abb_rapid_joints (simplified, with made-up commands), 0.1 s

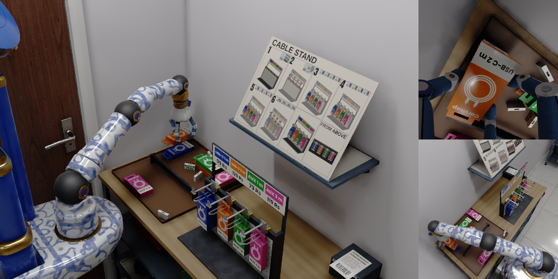R joints -23 62 -6 37 5 80 106, 660 231 94, 1 -1 -100, 7 -100 1, 63, tips 0 -47 147, 28 21 146, -29 21 145. Torso joints 477. Base. Camera -404 -1342 1290, 51 67 -54, 79 -61 0
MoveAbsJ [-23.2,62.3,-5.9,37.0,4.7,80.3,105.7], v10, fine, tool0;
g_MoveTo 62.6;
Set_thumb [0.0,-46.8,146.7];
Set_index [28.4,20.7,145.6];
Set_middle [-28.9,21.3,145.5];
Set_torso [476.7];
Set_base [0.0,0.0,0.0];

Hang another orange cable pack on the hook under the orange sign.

g_MoveTo 47.6;
Set_thumb [0.0,-34.8,144.7];
Set_index [27.4,13.7,144.6];
Set_middle [-27.9,13.3,144.5];
